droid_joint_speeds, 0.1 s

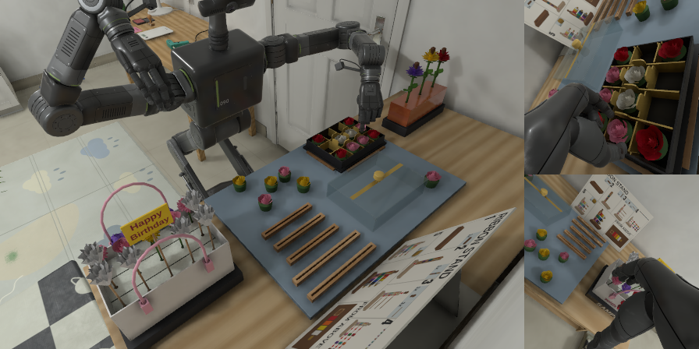R joints 150 73 -70 115 -68 115 -136, 295 -324 355, 0 0 -100, 99 11 0, 96, tips 15 -12 123, 21 106 124, 4 106 125, -13 107 122, -28 104 102. L joints 99 77 -82 116 98 -60 -8, 462 280 73, 0 0 -100, -70 71 0, 25, tips 15 -19 124, 15 -75 125, 6 -43 74, -10 -41 66, -22 -39 60. Torso joints 177. Base. Camera 1020 -546 723, -60 42 -67, 62 78 -6

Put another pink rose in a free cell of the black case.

[0.00, 0.00, 0.00, 0.00, 0.00, 0.00, 0.00, 0.00, 0.000, 0.000, 0.000, 0.000, 0.000, 0.000, 0.000, 0.000, 0.000, 0.000, 0.000, 0.000, 0.000, 0.000, 0.000, 0.13, -0.06, 0.13, -0.04, 0.10, -0.21, 0.06, 0.74, 0.000, 0.000, 0.000, 0.000, 0.000, 0.000, 0.000, 0.000, 0.000, 0.000, 0.000, 0.000, 0.000, 0.000, 0.000, 0.000, 0.000, 0.000, 0.00]
